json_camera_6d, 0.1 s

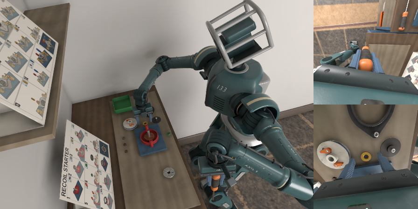R -75 102 1388, 9 74 67, 96 -23 13, 66. L 204 269 793, 12 76 64, -99 11 5, 29. Base. Camera 1030, -10 -74 -67
{"right": {"position": [-0.075, 0.102, 1.388], "rotation": [-0.250, -0.631, 0.735, 0.964, -0.235, 0.127], "gripper": 0.066}, "left": {"position": [0.204, 0.269, 0.793], "rotation": [0.035, 0.642, -0.766, -0.993, 0.111, 0.048], "gripper": 0.029}, "base": [0.000, 0.000, 0.000]}

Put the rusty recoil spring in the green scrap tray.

{"right": {"position": [-0.077, 0.087, 1.372], "rotation": [-0.250, -0.631, 0.734, 0.964, -0.236, 0.125], "gripper": 0.066}, "left": {"position": [0.204, 0.269, 0.792], "rotation": [0.035, 0.642, -0.766, -0.993, 0.110, 0.047], "gripper": 0.001}, "base": [0.000, 0.000, 0.000]}
